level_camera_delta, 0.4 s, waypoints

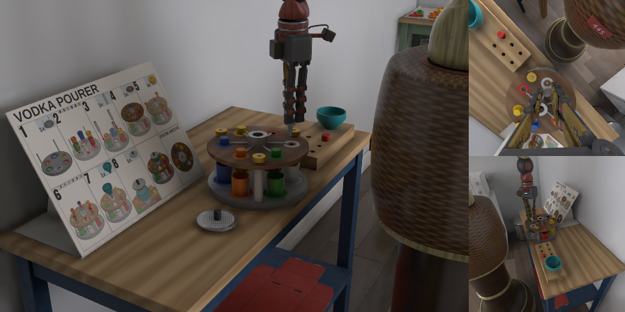R 124 443 1224, 2 100 1, 30 0 -95, 19. Camera 1448, 0 41 91, 100 1 0

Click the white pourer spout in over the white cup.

R501514499499500500490
